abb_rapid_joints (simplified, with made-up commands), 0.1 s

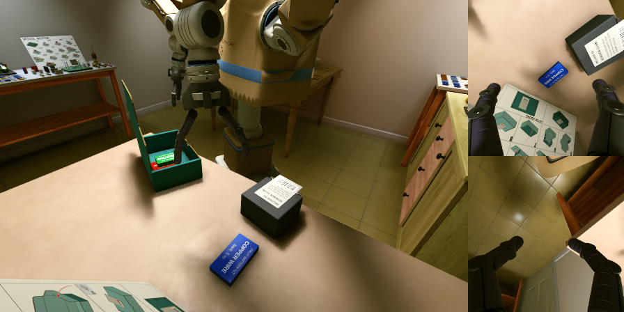R joints 113 20 -120 144 -69 -11 141, 271 -219 131, 16 -7 -98, 39 92 0, 64, tips 0 -40 146, 0 40 147. L joints 141 53 -137 131 -79 14 144, 291 410 215, -1 19 -98, -98 21 5, 126, tips 0 74 146, 0 -74 147. Torso joints 546. Base. Camera 400 791 465, -32 -77 -54, -93 38 2
T_ROB_R: MoveAbsJ [112.5,20.0,-119.6,143.7,-68.6,-10.9,141.0], v10, fine, tool0;
T_ROB_R: g_MoveTo 63.5;
T_ROB_R: Set_thumb [0.0,-40.3,145.9];
T_ROB_R: Set_index [0.0,39.9,146.5];
T_ROB_L: MoveAbsJ [140.6,52.9,-137.0,130.7,-79.3,14.4,144.0], v10, fine, tool0;
T_ROB_L: g_MoveTo 126.1;
T_ROB_L: Set_thumb [0.0,74.2,145.9];
T_ROB_L: Set_index [0.0,-74.0,146.7];
Set_torso [546.3];
Set_base [0.0,0.0,0.0];

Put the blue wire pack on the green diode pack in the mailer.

T_ROB_R: MoveAbsJ [112.6,19.9,-119.6,143.7,-68.6,-10.9,141.1], v10, fine, tool0;
T_ROB_R: g_MoveTo 63.6;
T_ROB_R: Set_thumb [0.0,-40.6,146.0];
T_ROB_R: Set_index [0.0,40.2,146.5];
T_ROB_L: MoveAbsJ [140.6,58.4,-141.4,126.6,-81.4,10.4,144.4], v300, fine, tool0;
T_ROB_L: Set_thumb [0.0,74.8,146.5];
T_ROB_L: Set_index [0.0,-73.9,146.8];
